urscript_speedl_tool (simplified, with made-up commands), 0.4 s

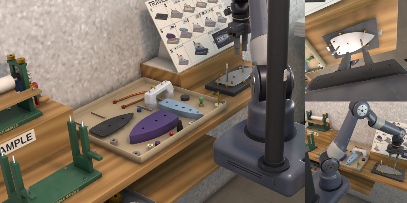R 293 716 1887, 0 100 0, 68 0 73, 37. Base. Camera 850, -3 44 90, 100 8 0

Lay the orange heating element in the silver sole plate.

speedl(in_tool([-0.039, -0.228, 0.003, -0.01, -0.01, -0.63]), a=5)
rq_move(65)
set_base([0.000, 0.000, 0.000])
